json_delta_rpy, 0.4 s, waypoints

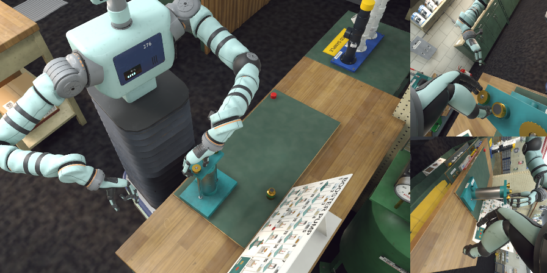R 398 -308 163, 55 -15 -82, 27 96 1, 32, tips 13 8 105, 13 70 106, 5 37 62. L 480 -88 236, 0 0 -100, 19 98 0, 38, tips 13 -14 105, 18 -64 105, 4 -65 105. Base. Camera 949 -385 1144, -48 35 -80, 64 76 -5

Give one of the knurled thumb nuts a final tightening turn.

{"right": {"position": {"x": -0.5, "y": 0.2, "z": 0.3}, "thumb": {"thumb_x": -0.2, "thumb_y": 0.1, "thumb_z": 0.0}, "index": {"index_x": 0.0, "index_y": 0.2, "index_z": 0.0}, "middle": {"middle_x": 0.0, "middle_y": 0.0, "middle_z": -0.3}}, "left": {"position": {"x": -0.9, "y": 0.4, "z": -0.1}, "rotation": {"roll": 0.2, "pitch": -0.3, "yaw": 45.7}, "grip": 0.46, "thumb": {"thumb_x": 0.6, "thumb_y": -0.5, "thumb_z": 0.0}, "index": {"index_x": 0.0, "index_y": -0.1, "index_z": 0.0}, "middle": {"middle_x": 0.0, "middle_y": -0.2, "middle_z": 0.2}}, "base": {"forward": 0.1, "left": 0.0, "turn_left": 0.0}}
